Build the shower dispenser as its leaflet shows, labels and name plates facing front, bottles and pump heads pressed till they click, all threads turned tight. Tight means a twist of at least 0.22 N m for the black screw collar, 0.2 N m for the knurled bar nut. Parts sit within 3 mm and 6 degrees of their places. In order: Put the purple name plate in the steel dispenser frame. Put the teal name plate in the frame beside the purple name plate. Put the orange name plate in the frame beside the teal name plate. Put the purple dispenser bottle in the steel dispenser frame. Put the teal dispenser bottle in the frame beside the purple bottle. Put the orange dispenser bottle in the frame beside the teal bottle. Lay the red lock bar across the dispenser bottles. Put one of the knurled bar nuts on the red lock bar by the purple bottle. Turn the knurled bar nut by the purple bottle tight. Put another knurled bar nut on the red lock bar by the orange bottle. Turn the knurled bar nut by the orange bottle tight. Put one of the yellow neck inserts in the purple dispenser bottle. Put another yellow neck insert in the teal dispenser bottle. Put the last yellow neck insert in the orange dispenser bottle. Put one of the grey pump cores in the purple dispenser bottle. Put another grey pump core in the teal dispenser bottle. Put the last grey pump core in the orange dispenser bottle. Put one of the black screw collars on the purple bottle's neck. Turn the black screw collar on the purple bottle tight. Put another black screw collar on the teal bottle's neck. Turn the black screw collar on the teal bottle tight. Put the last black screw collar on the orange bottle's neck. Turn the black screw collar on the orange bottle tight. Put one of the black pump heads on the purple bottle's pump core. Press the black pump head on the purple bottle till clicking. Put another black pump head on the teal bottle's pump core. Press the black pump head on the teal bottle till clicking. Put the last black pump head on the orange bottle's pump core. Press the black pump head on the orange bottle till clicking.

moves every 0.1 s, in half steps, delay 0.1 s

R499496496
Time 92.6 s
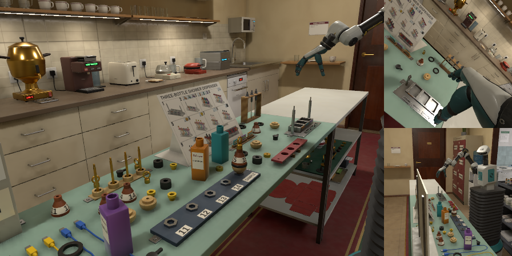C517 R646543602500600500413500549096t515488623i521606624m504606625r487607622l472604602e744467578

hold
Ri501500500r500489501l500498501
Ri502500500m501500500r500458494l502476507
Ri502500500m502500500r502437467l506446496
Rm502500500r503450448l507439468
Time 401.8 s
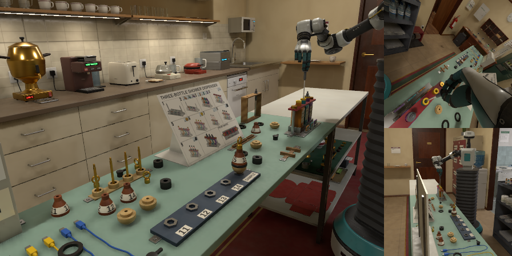C517 R641536606499600496468496405005t515537625i524558625m506557626r490543556l478542551e707510679

R502538498
R502566498
R502580498
R504586497
R504578497
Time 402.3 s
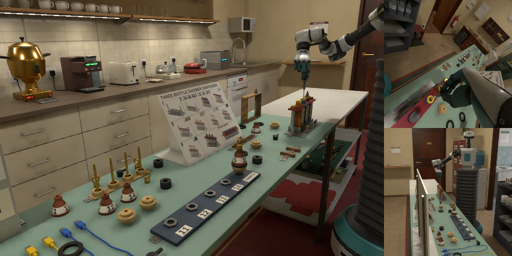C517 R642554606499600496468495405005t515537625i524558625m506557626r490543556l478542551e713522674

R502560500
R502544500
R502538498
R502540498
R502542498
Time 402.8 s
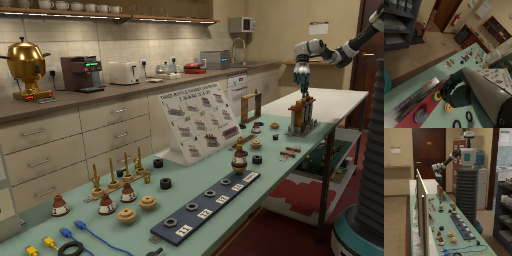C517 R642565606499600496468495405005t515537625i524558625m506557626r490543556l478542551e718531668

R502536498
R502522498
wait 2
Rt500509497i499495498m500495498
Rt500503499i500498499m500498499
Rt500499500i500501500m500501500
Rt500497500i500503500m500503500
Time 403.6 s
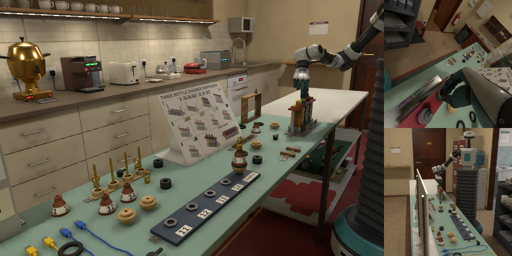C517 R642570606498600496468495405007t515536625i524559625m506557626r490543556l478542551e719534665

Rt500495500i500505500m500505500
Rt500488500i500512500m500513500r500498503l500499504
Rt500490499i500510500m500514499r501497504l500499503
Rt500494499i500504500m500512499r500498506l501498505
Rt500499500m500502500l500500503
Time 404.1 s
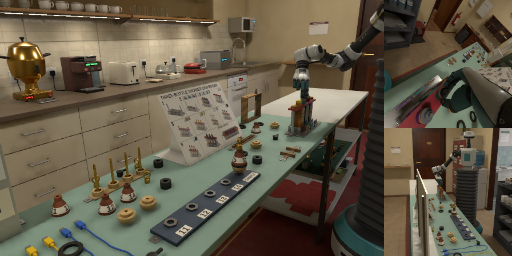C517 R642571607499600496468496405031t515525624i524570625m506573624r490540561l478540555e719534665

R500498498m500497501l500500503
R500494498r500500502l500500503
R502478498r500500502l501500502
R500456500r500500502
R490438512500506500500r500500502l501500501
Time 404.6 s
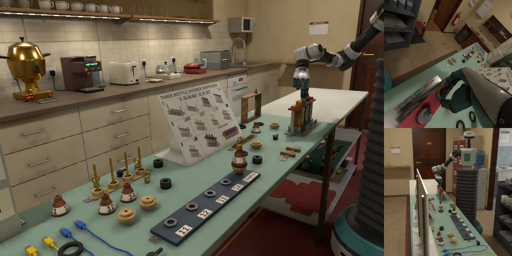C517 R642567607498600496468496405029t515525625i524569625m506569626r490540564l478540558e718531667

R478434528500512500500
R458452553500520500500l500499501
R443476574500524500500
R433492586500526500500
R431496588500528500500
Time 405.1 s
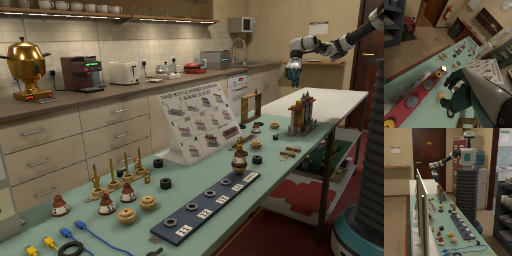C517 R631558621498600496453496412029t515525625i524569625m506569626r490540566l478539560e713515679

R431494588500530500500
R433494588500530502500
R433494588500530502500
R433496586502530500500
R433496586502530500500
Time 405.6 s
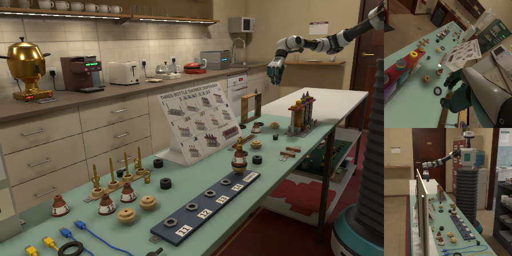C517 R613557644497600496432495427029t515525625i524569625m506569626r490540566l478539560e708511679

R433496586502528500500
R435496586502526502500
R438498579502524502500
R452512565500520502500
R465526546500516502500
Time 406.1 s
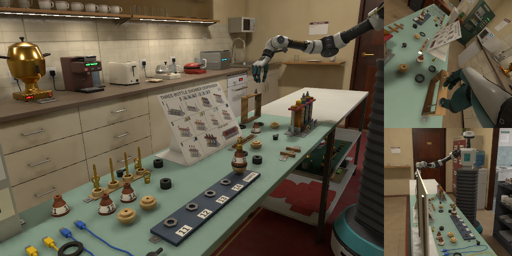C517 R597558664497600497418495443029t515525625i524569625m506569626r490540566l478539560e697513669

R483534523502510500500
R495532507502506500500
R502518498
R504506497502502502500
hold
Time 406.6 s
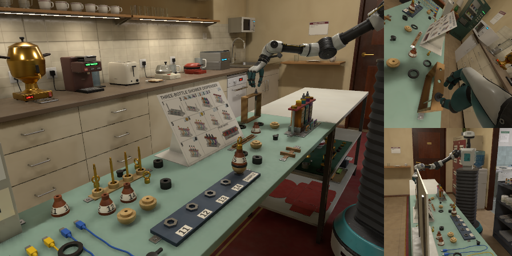C517 R595565667496600498415496448029t515525625i524569625m506569626r490540566l478539560e694515665

hold
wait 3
R506494499
R506494501
hold
hold
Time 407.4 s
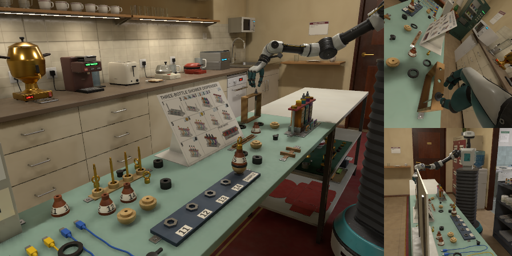C517 R595564668496600498415496448029t515525625i524569625m506569626r490540566l478539560e694515666

hold
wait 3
R502514498
R502532498
R504540497
R502532498
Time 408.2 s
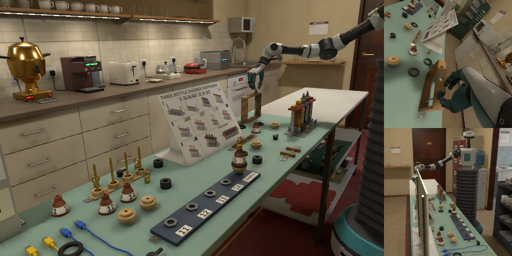C517 R595570668496600498415496448029t515525625i524569625m506569626r490540566l478539560e693517663

R504518497
R504504497
hold
hold
Rt500506500i500495500m500495500
hold
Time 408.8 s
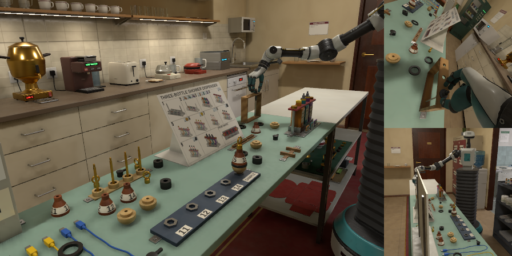C517 R595573668496600498415496448026t515526625i524568625m506568626r490540566l478539560e693517662

Rt500506500i500495500m500494500
Rt500505500i500495500m500494500
Rt500505500i500495500m500494500
Rt500505500i500495500m500494500
Ri500495500m500494500
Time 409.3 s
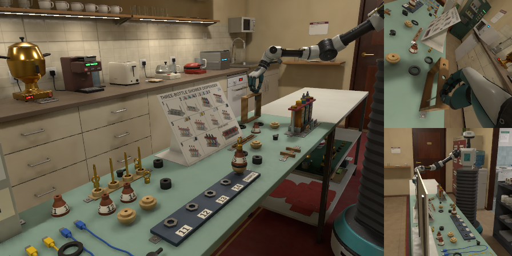C517 R595573668496600498415496448009t515534625i524559625m506558626r490540566l478539560e693517662

Rt500500499i500495500m500494499
Rt500500499i500494500m500499499
Rt500508498i499498499m500498498
Rt501515496i499498498m500497498r500500498l501500498
Rm500496498r500500497
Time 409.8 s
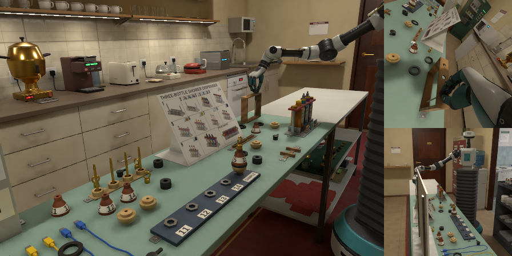C517 R595573668496600498415496448006t515535625i524556626m506556625r490540565l479539559e693517662

R504484497t501511497i499496498m500495498l501501497
R504464497r500500497
R502438498r500500497l501500498
R502414498m500494498l500500498
R504396497r500500497l500500498
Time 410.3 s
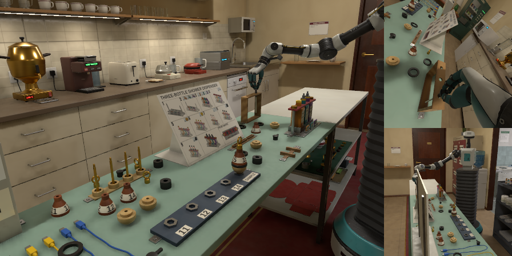C517 R595560668496600498415496448005t516536625i524557625m506556626r490540561l479540555e694515666

R504386499
R504380499t500510497r500501497l500501498
R504378497
R510388484500496500500
R522406458500490500500r500501499l500501498
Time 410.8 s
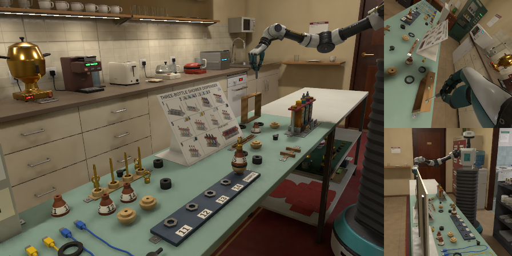C517 R595535667496600498415496447005t516536625i524557625m506556626r490541558l478541553e694505673

R535434431500486500500
R548466409500482498500
R554486398498480498500t500511497m499494497r500501499
R555492392498480500500t500512496i498494498m499493497
R553492392498480500500t500514496r499501499
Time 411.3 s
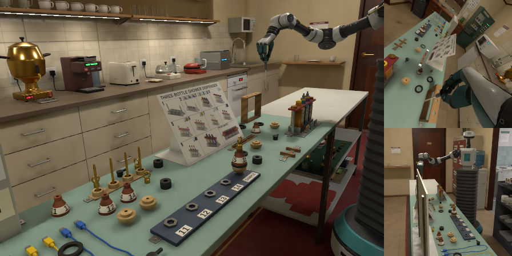C517 R606526646496600498424496435005t516536625i524557625m506556626r490542556l478542551e700502679

R551494392498478500500m500493497
R551494392500478498500i499493498
R553492392500478498500t499511496i499494498m500494497
R551492392500478500500t499509497
R553492392500478500500t499510496
